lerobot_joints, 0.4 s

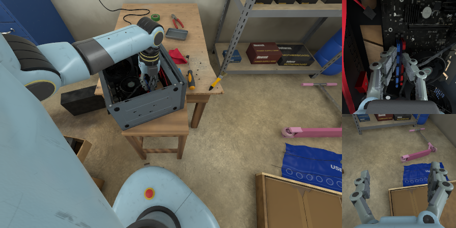R joints -3 13 95 36 -29 138, 526 -268 615, 83 21 -52, 36 -91 21, 104. L joints 6 21 82 17 -90 -115, 354 406 507, -14 6 -99, -91 38 16, 11. Torso joints 323. Camera 127 47 980, 36 36 -86, 70 -71 0
{"right_j1.pos": -3.3, "right_j2.pos": 12.6, "right_j3.pos": 95.0, "right_j4.pos": 36.2, "right_j5.pos": -29.5, "right_j6.pos": 138.2, "right_grip.pos": 100, "left_j1.pos": 5.9, "left_j2.pos": 21.1, "left_j3.pos": 82.0, "left_j4.pos": 17.3, "left_j5.pos": -90.5, "left_j6.pos": -115.1, "left_grip.pos": 11, "t1.pos": 322.9}

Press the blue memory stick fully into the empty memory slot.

{"right_j1.pos": -3.3, "right_j2.pos": 12.6, "right_j3.pos": 95.0, "right_j4.pos": 36.2, "right_j5.pos": -29.5, "right_j6.pos": 138.2, "right_grip.pos": 100, "left_j1.pos": 5.9, "left_j2.pos": 21.1, "left_j3.pos": 82.1, "left_j4.pos": 17.3, "left_j5.pos": -90.6, "left_j6.pos": -115.0, "left_grip.pos": 7, "t1.pos": 322.9}
